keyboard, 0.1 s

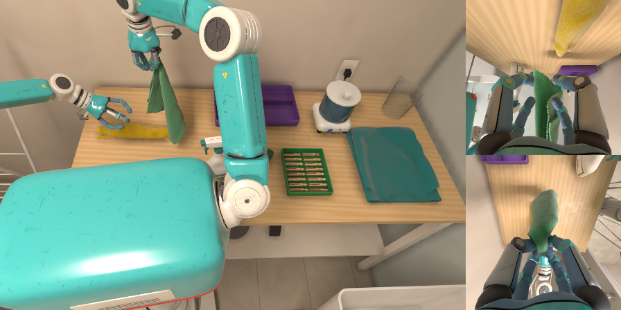R -201 585 695, 0 100 6, -65 4 -76, 5, tips 0 -10 123, 9 0 124, 0 8 122, -8 0 123. L -322 817 685, 77 64 2, -48 55 69, 44, tips 0 29 123, 28 0 123, 0 -28 123, -29 0 123. Base. Camera 992, 6 83 56, 100 -7 0

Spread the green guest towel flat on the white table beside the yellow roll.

R> x5
